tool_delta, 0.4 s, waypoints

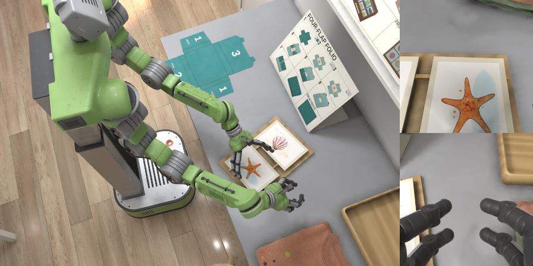R 247 1357 351, 68 67 30, 40 0 -91, 29, tips 18 -23 147, 18 23 146, -18 23 146, -18 -23 146. L 118 1439 497, 47 66 -59, -78 0 -63, 126, tips 18 84 141, 18 -84 141, -18 -84 140, -18 84 140. Base. Camera 1538, -6 91 40, 100 7 0

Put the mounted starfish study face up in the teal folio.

R500499500500500500501t500500500i500500500m500500500r500500500 L504504505501500499500i500500500m500499500r500500501 B500500500
